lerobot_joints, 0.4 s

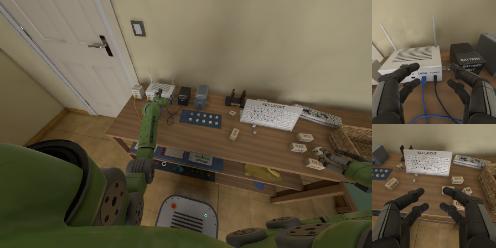R joints 66 -17 68 80 98 -128 87, 428 -499 234, 79 11 -60, 13 -99 0, 36, tips 18 -26 147, 18 26 147, -18 20 147, -18 -19 147. L joints 14 -5 47 60 27 -43 76, 731 316 115, 91 6 -40, 0 -99 -13, 60, tips 18 38 147, 18 -37 147, -18 -37 147, -18 37 147. Torso joints 589. Base. Camera 104 16 707, 58 14 -80, 23 -97 0
{"right_j1.pos": 65.9, "right_j2.pos": -17.0, "right_j3.pos": 67.5, "right_j4.pos": 79.8, "right_j5.pos": 97.8, "right_j6.pos": -128.4, "right_j7.pos": 87.4, "right_grip.pos": 29, "right_thumb_x.pos": 18.4, "right_thumb_y.pos": -26.5, "right_thumb_z.pos": 146.8, "right_index_x.pos": 18.4, "right_index_y.pos": 25.8, "right_index_z.pos": 146.9, "right_middle_x.pos": -18.4, "right_middle_y.pos": 19.7, "right_middle_z.pos": 147.1, "right_ring_x.pos": -18.4, "right_ring_y.pos": -19.2, "right_ring_z.pos": 146.9, "left_j1.pos": 14.0, "left_j2.pos": -4.5, "left_j3.pos": 47.1, "left_j4.pos": 59.7, "left_j5.pos": 27.3, "left_j6.pos": -43.3, "left_j7.pos": 75.9, "left_grip.pos": 47, "left_thumb_x.pos": 18.4, "left_thumb_y.pos": 38.3, "left_thumb_z.pos": 146.8, "left_index_x.pos": 18.4, "left_index_y.pos": -37.3, "left_index_z.pos": 146.8, "left_middle_x.pos": -18.4, "left_middle_y.pos": -36.7, "left_middle_z.pos": 146.7, "left_ring_x.pos": -18.4, "left_ring_y.pos": 37.0, "left_ring_z.pos": 147.1, "t1.pos": 589.1, "forward.pos": 0.0, "left.pos": 0.0, "turn_left.pos": 0.0}

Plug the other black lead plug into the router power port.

{"right_j1.pos": 65.8, "right_j2.pos": -16.9, "right_j3.pos": 67.5, "right_j4.pos": 79.8, "right_j5.pos": 97.6, "right_j6.pos": -128.4, "right_j7.pos": 87.4, "right_grip.pos": 29, "right_thumb_x.pos": 18.4, "right_thumb_y.pos": -26.5, "right_thumb_z.pos": 146.7, "right_index_x.pos": 18.4, "right_index_y.pos": 25.8, "right_index_z.pos": 146.8, "right_middle_x.pos": -18.4, "right_middle_y.pos": 19.8, "right_middle_z.pos": 147.5, "right_ring_x.pos": -18.4, "right_ring_y.pos": -19.2, "right_ring_z.pos": 147.0, "left_j1.pos": 16.8, "left_j2.pos": -9.0, "left_j3.pos": 63.4, "left_j4.pos": 62.0, "left_j5.pos": 36.2, "left_j6.pos": -74.0, "left_j7.pos": 93.7, "left_grip.pos": 52, "left_thumb_x.pos": 18.4, "left_thumb_y.pos": 40.3, "left_thumb_z.pos": 146.7, "left_index_x.pos": 18.4, "left_index_y.pos": -40.2, "left_index_z.pos": 146.7, "left_middle_x.pos": -18.4, "left_middle_y.pos": -41.1, "left_middle_z.pos": 146.7, "left_ring_x.pos": -18.4, "left_ring_y.pos": 40.3, "left_ring_z.pos": 147.0, "t1.pos": 589.0, "forward.pos": 0.1, "left.pos": 0.0, "turn_left.pos": 0.0}
